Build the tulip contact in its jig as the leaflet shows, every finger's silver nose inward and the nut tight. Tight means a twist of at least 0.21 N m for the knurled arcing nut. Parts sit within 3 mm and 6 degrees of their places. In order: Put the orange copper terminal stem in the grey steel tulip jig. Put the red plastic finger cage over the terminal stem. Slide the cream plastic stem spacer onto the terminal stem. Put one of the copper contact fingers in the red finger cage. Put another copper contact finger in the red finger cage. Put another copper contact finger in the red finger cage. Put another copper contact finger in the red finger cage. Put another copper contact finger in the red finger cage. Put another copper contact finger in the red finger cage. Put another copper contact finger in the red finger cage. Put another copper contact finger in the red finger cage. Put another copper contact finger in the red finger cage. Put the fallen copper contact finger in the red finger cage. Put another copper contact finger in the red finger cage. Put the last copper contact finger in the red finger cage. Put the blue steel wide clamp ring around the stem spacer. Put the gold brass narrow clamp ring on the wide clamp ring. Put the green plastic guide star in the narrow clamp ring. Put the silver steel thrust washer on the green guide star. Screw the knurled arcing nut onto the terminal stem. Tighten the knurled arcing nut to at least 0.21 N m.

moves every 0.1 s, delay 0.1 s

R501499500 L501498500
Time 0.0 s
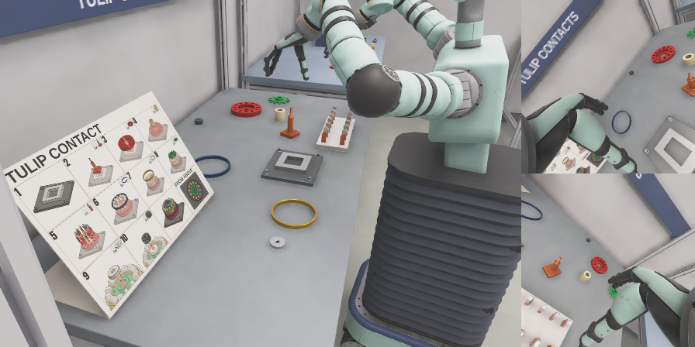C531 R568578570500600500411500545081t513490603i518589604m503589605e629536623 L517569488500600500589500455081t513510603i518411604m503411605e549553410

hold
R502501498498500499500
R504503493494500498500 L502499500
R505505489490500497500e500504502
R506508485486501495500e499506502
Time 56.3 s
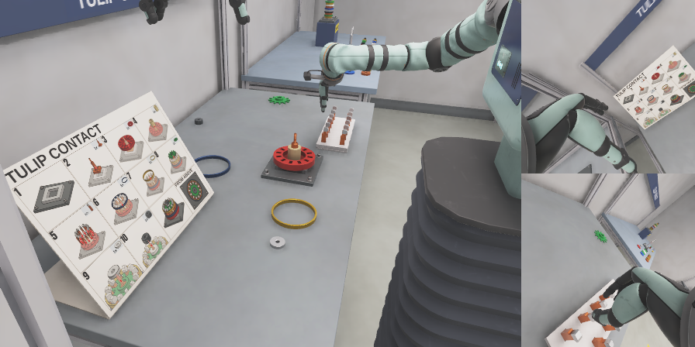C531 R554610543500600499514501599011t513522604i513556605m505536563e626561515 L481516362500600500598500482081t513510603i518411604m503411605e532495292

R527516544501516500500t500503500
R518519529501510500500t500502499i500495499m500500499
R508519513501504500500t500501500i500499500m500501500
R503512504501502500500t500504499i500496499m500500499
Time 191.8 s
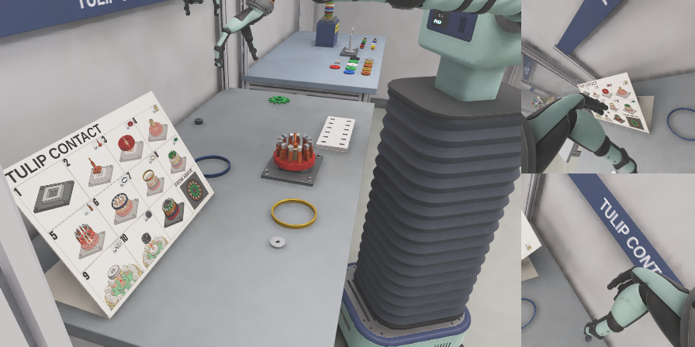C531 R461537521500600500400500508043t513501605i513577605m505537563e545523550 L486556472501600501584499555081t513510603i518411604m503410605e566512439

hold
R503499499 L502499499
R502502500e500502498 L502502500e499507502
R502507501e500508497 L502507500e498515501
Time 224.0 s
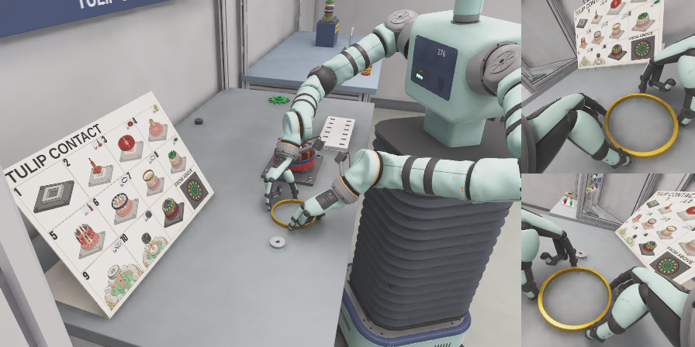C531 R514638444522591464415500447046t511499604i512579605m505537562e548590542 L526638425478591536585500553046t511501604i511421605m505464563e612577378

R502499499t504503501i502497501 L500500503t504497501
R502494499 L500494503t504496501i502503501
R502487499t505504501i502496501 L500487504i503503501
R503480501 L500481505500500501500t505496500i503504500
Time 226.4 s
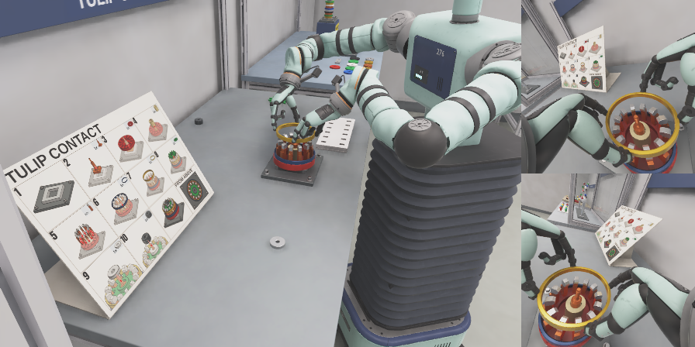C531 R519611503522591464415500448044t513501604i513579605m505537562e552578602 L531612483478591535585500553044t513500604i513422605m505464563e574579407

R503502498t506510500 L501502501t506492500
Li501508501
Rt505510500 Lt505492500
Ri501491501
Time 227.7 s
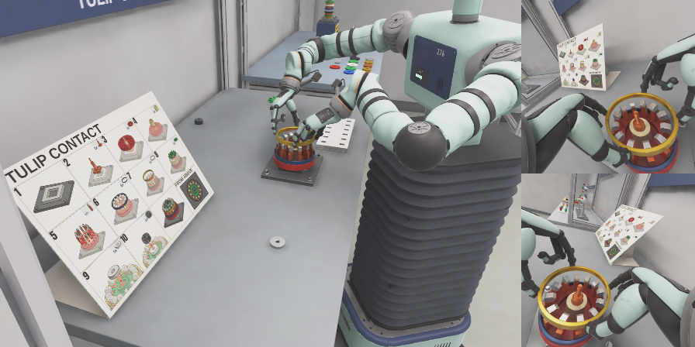C531 R519613503522590462415499448043t513502604i512578605m505537562e553579602 L531613483478591534585501553043t513498604i512422605m505464563e575579407

Li502510501
Rt505510500i502491501 L501499502t505490500
R503502498 L500502502
R503506497 L500506501
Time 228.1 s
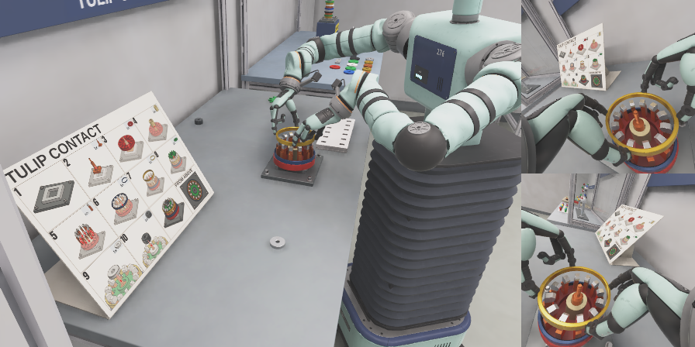C531 R519614503522590462415499448043t513502604i512578605m505537562e553580602 L531613483478591534585501553042t513498604i513422605m505464563e575580407

R503508497 L501508501i502511501
R503508498t505510500 L501508501
R503507498i503490501 L501508501
R503506498 L501507501
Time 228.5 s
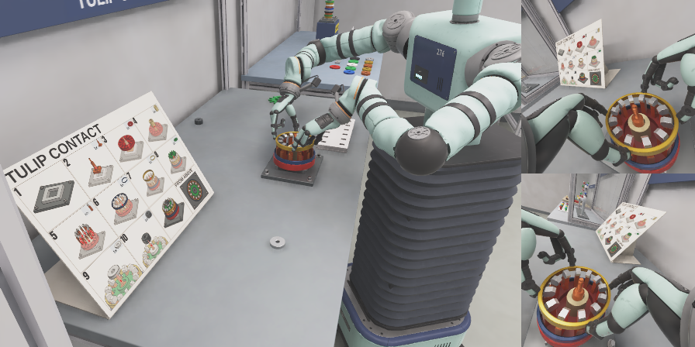C531 R519618503522590462415499448042t513503604i512578605m505537562e554582602 L531618483478591534585501553042t513498604i513422605m505464563e576582407

R503504498 L500504502
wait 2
Ri502490500
hold
Li502511502
Rt504507501i502491501
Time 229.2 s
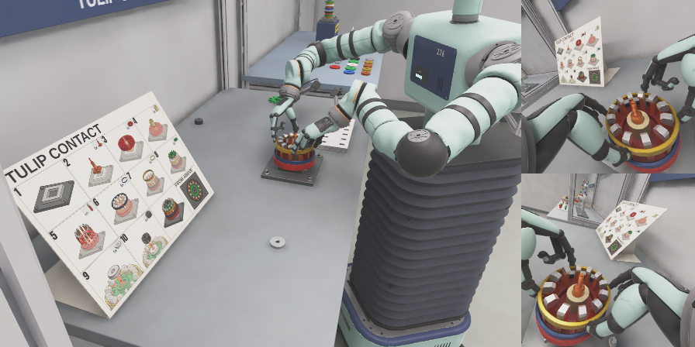C531 R519619503522590463415499448042t513503604i513578605m505537562e554583602 L531619483478591534585501553042t513498604i513422605m505464563e576583408

R500498502t504503501i503495502 Li502511501
R497498507501500500500t504502501i503496502 Lt505489501
R497496508i502497502 Lt504490501
R498492507t501501501i500499501
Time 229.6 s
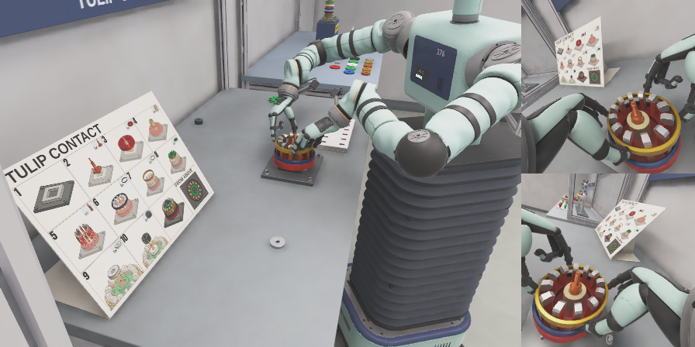C531 R518619506522590463415500448040t516504605i515576607m505537562e554581604 L531619483478591534585501553039t514496605i513425606m505464563e576583408

R499488505t498494500i500502500 Lt503492500i501507500
R500485502t496492500i498506499 L501499502
R500483501t497493499i498506498 Lt503493500i501506500
R500484500 Lt503494500i501505500
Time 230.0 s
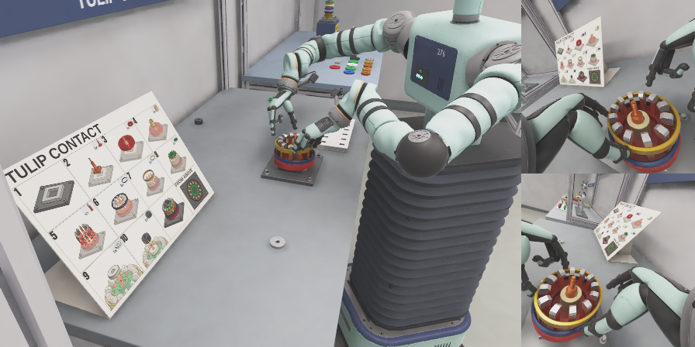C531 R517613507522590463415500448049t513497605i514580606m505537562e554578605 L531619483478591534585501553038t514495605i513425606m505464563e576583408

R501490500i499502499 Lt503495500
Li501505500
Ri500501500 Lt503496500i501504500
R500498501 Lt502496500
Lt502497500
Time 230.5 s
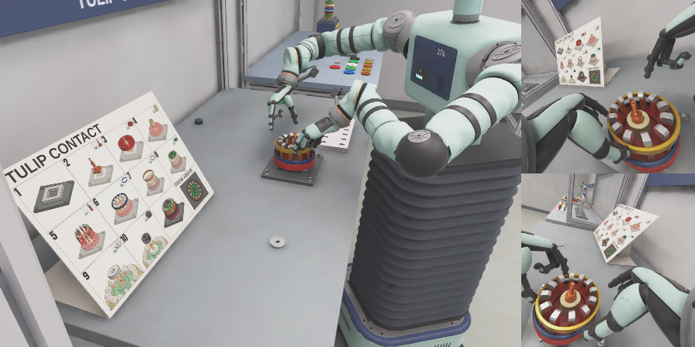C531 R517611507522590463415500448051t513496605i513583605m505537562e553576605 L531619483478591534585501553039t514496604i513425605m505464563e576583408

Re502513497 Li500503501
Re506528493 Lt502497501
Re509535489 Lt502498501i500502501
Re510536486
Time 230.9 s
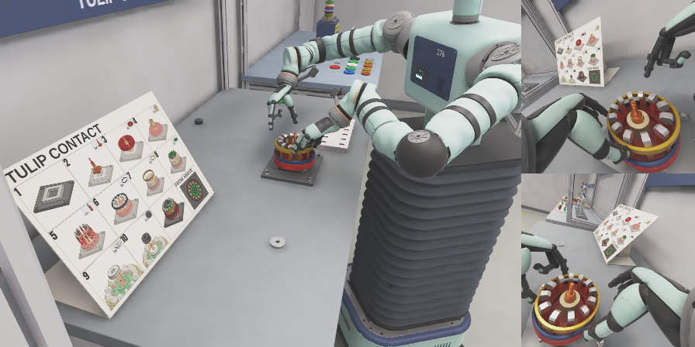C531 R517611507522590463415500448051t513496604i513583605m505537562e555586602 L531619483478591534585501553040t514496605i512424606m505464563e576583408

Re509530487 Lt502498500i501502500
Lt502499500i501502500
Li501501500
Lt502500500i501501500
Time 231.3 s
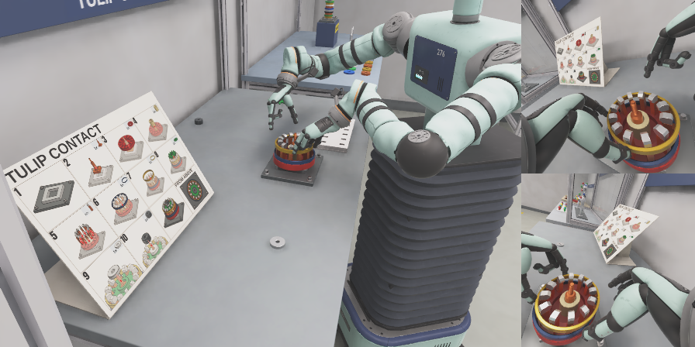C531 R517611507522590463415500448051t513496604i513583605m505537562e558593599 L531619483478591534585501553040t514497605i512424606m505464563e576583408

hold
Rt500501500i500499500 Lt502501500i501500500
R502492508t500506500i500494500 L501499500t502506500i501495500
R502482520500499500500t500512500i500488500 L503500498501500500500t502507500i502493500
R502474535501498500500t500503500i500497500 L505498496t501506499i501493499
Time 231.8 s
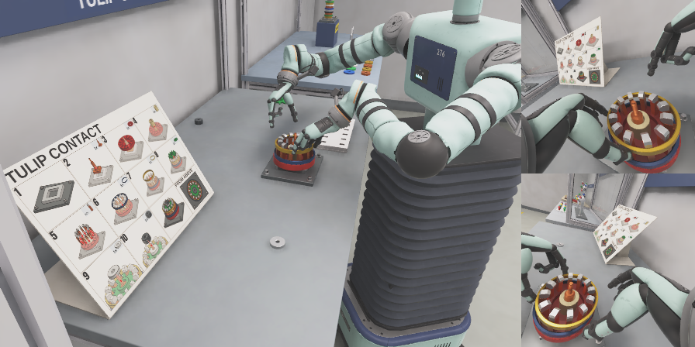C531 R517607511522590463415500448043t513501605i513577605m505537562e559590603 L531619483478591535585500553047t515501605i513420606m505464563e577584407

R503470548501496500500t500506500i500495500m500500497e514476535 L505494495t499503500i500497500
R503473557502495501500t500502500m499500500e523477539 L504487495t498501500i499500500
R502481562502494501500t500504500i500496500m500500501 L503480498t498500500
R502489564502493501500t500503500i500497500 L501476493495503497500
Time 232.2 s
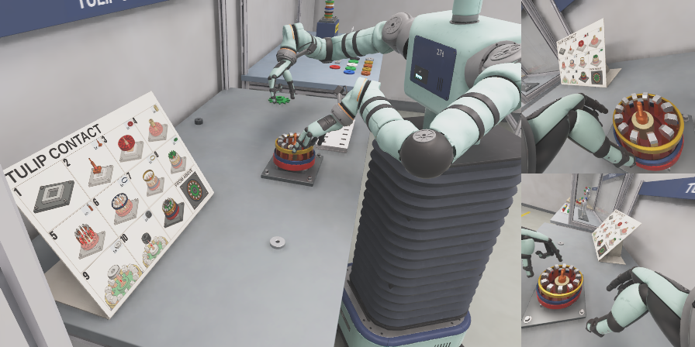C531 R518597535523592467419499442036t513506605i513572605m505537562e569580620 L533614481478591535585500553051t514504605i513417606m505464563e577581405

R501496564503493502500i500497500m501500500e534486529 L498474484488507493500t499500500
R500501564503493502500t500504500i500495500m500500497e532491523 L497482472482510490500t499500500
R501505565504493502500t500499500i500499500m499500500e530495518 L497496461478511489500
R501508564504493502500t500504500i500495500m500500499 L497503461481510491500
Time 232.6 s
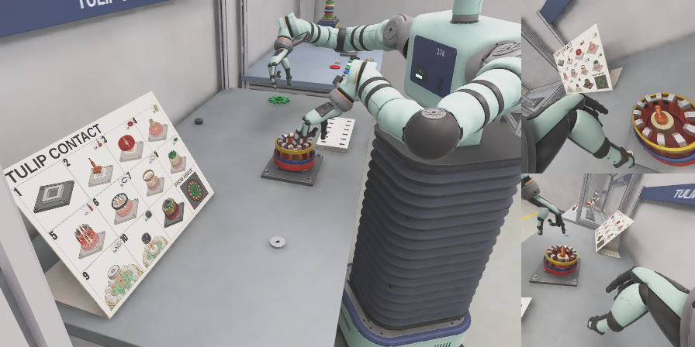C531 R519598564523594473425499434031t513509605i513568606m505537561e584576631 L532609469493599513592501540051t513504605i513418605m505464563e576569400

R501510563504494502500t500499500i500502500m500500502 L498501469486507494500
R501513563504494502500 L500500481492503497500
R502515564504494503500m500500501 L501499492497501499500
R502518563504494503500
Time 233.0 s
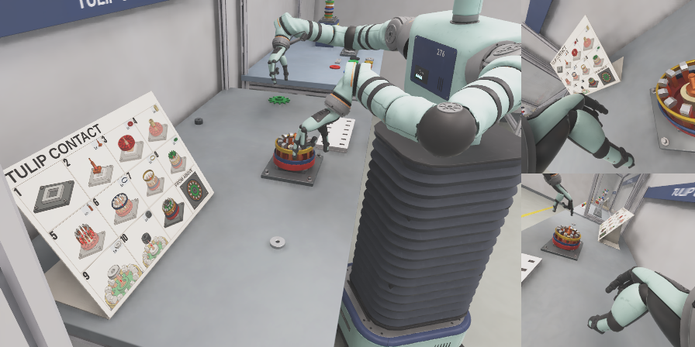C531 R519603592521596479431499427032t513509605i513570606m505537562e594576635 L531609459500600500594501534051t513504605i513418605m505464563e579566397

R502520562505494503500e506507500 L501499500
R503521560505494504500e502510498
R503524559505493505500
R505529556506493506500
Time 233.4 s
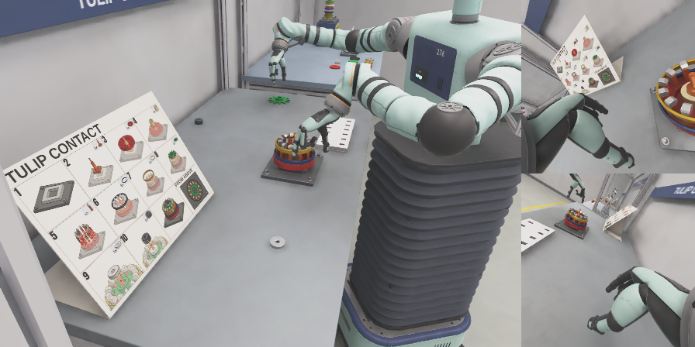C531 R520613619516598486439499421032t513508605i513570606m505537562e596580634 L531609460500600500594501534051t513504605i513418605m505464563e579566397

R507534552507493507500
R507533538506493506500
R505529520505493505500
R503519508504495504500
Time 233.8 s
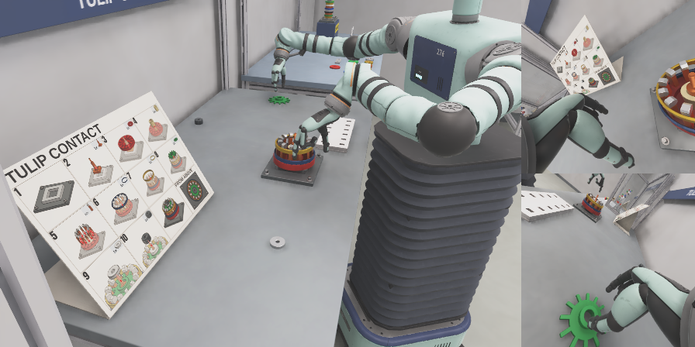C531 R522628636508599494448499415032t513508605i513570606m505537562e595585632 L531609460500600500594501534051t513504605i513418605m505464563e579566397

R502508502
hold
R502499499501500500500
hold
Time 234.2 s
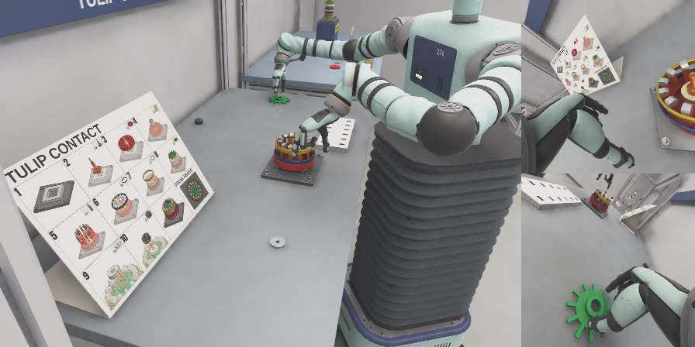C531 R522630637506600496449500414032t513508605i513570606m505537562e595587631 L531609460500600500594501534051t513504605i513418605m505464563e579566397

hold
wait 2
R501498498 L501499498
R501498497 L502499497
L502499498
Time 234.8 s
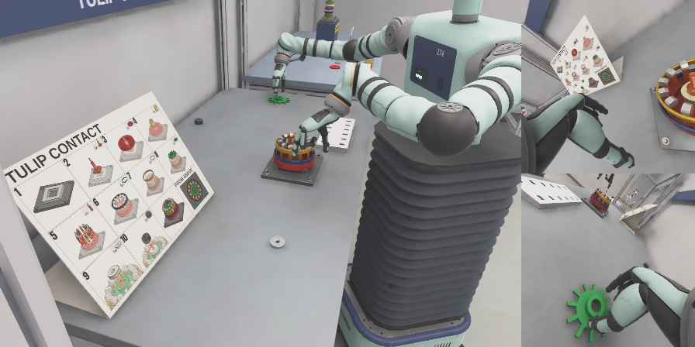C531 R522631637506600496449500414032t513508605i513570606m505537562e595587631 L531609459500600500594501534051t513504605i513418605m505464563e579566396

L501499499
hold
hold
R501504499t500504500i500496500
R501510499m500500499
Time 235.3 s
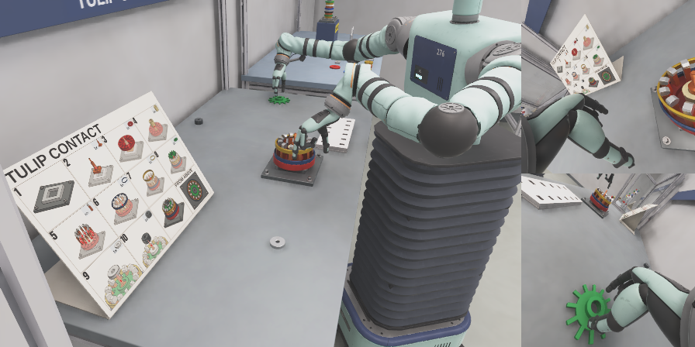C531 R522631637506600496449500414032t513508605i513570606m505537562e595587631 L531610459500600500594501534051t513504605i513418605m505464563e579566396

R501510499t500502500i500499500m499500500
R501507499t500502500i500498500m500500499
R502503499t500506499i500494499m500500498
R502500500t500501500i500498500m501500500
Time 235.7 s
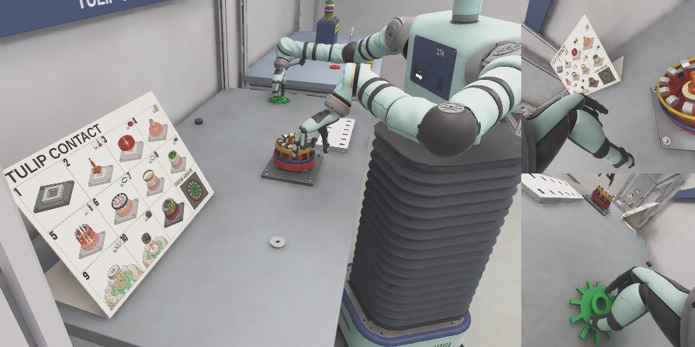C531 R522636637507600496449500414028t513512605i513567606m505537562e594589630 L531610459500600500594501534051t513504605i513418605m505464563e579566396

Ri500501500m500500501
hold
Rt500502500i500497500
Rt500505500i500495500
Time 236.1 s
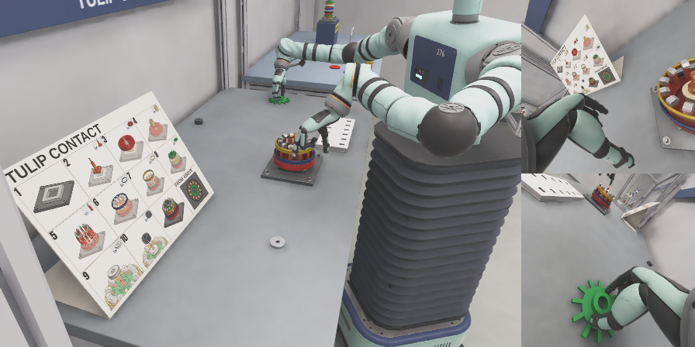C531 R522636637506600496449500414026t513513605i513565605m505537562e594589630 L531610459500600500594501534051t513504605i513418605m505464563e579566396

Ri500495500
R501498499500499500500t500505500i500495500
Rt499500500i500499500
Rt500504499i500495499m500500499
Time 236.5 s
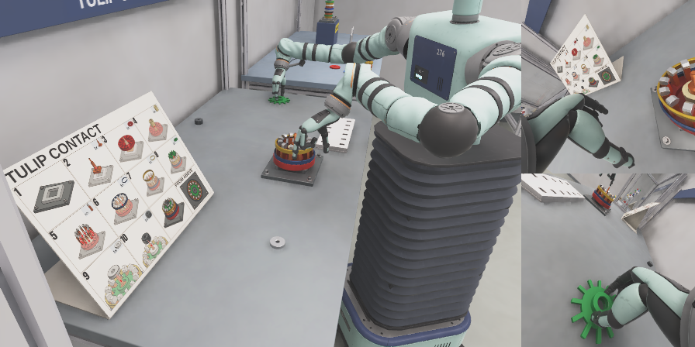C531 R522636637507600496450500413020t513517605i513562606m505537562e594589630 L531610459500600500594501534051t513504605i513418605m505464563e579566396

Rt500508498i501491498m500500497
Ri501492498
Rt501509499i501492499m500500497
Rm500500497
hold
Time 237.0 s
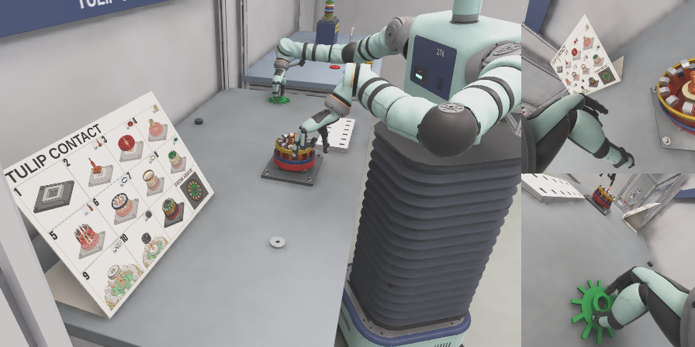C531 R522636637507600496450500413019t513517604i513560605m505537559e594589630 L531610459500600500594501534051t513504605i513418605m505464563e579566396

Rm500500497
hold
R501496499 L501497499
R501489499i501491498m500500498 L501489499
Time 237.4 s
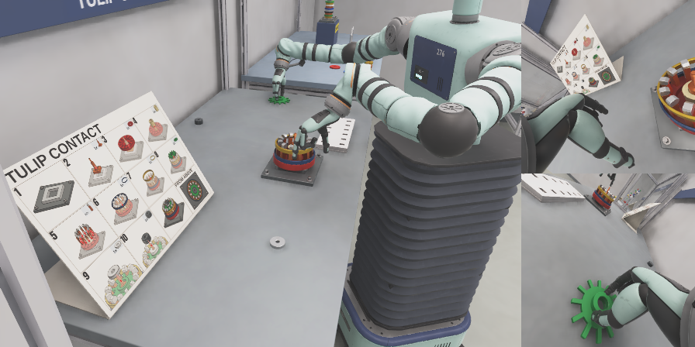C531 R522636637507600496450500413018t513518605i513561606m505537556e594589630 L531609459500600500594501534051t513504605i513418605m505464563e579566396

R501481496 L502481499
R502476481 L502478499
R503473464m500501498 L501479500
R504474449500501500500 L501487500
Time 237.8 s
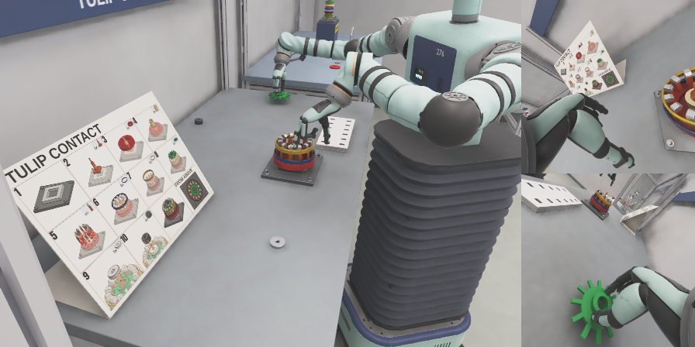C531 R522626629507600497450501413019t513517605i513560605m505537554e598586633 L531601459499600500594501534051t513504605i513418605m505464563e579560396

R503477440
R503480436e503504499
R503482436e497503498 L501499499
R503483435498501500500e491500498
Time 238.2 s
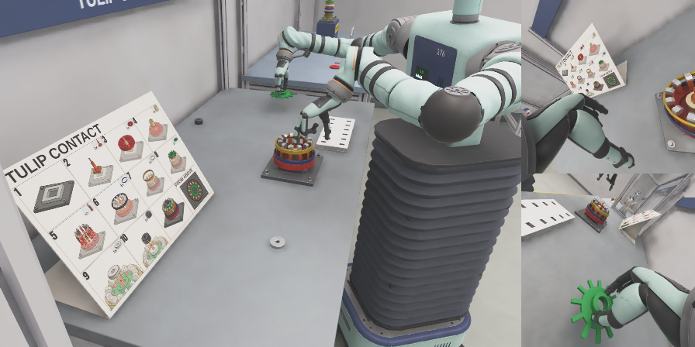C531 R523618602507600498449502414019t513517605i513560605m505538553e600586633 L531600459500600500594500534051t513504605i513418605m505464563e578559396

R503484435e486500496
R504484435e480501493
R504485434e474501491
R503487434499501501500e469502487
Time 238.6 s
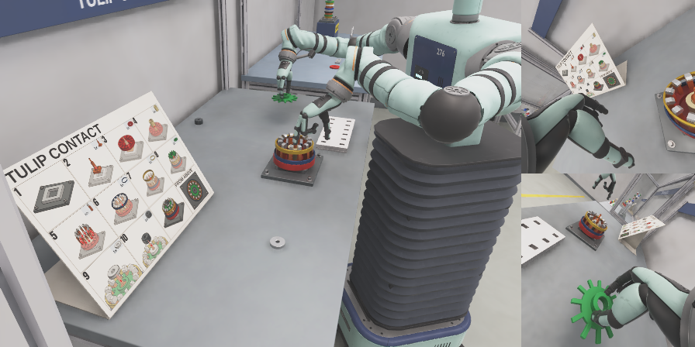C531 R523612574507600497448501414019t513517605i513560605m505538553e592585631 L531600459500600499594501534051t513504605i513418605m505464563e578559396

R503487434e464503482
R503486434e460504477
R503488434e458506471
R503488434498501500500e457507464
